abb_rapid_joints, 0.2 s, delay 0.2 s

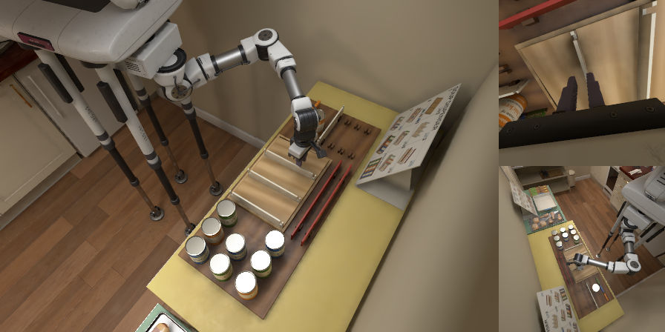R joints -49 99 94 103 82 85 -38, 744 -21 111, 0 1 -100, -26 -97 -1, 17. Torso joints 677. Base. Camera 905 -682 1093, -28 48 -83, 91 42 -6
MoveAbsJ [-48.8,99.4,93.6,102.7,81.9,84.7,-38.4], vmax, fine, tool0;
g_MoveTo 17.1;
Set_torso [677.0];
Set_base [0.0,0.0,0.0];

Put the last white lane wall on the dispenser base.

MoveAbsJ [-52.6,99.1,92.3,101.0,81.6,86.3,-16.1], vmax, fine, tool0;
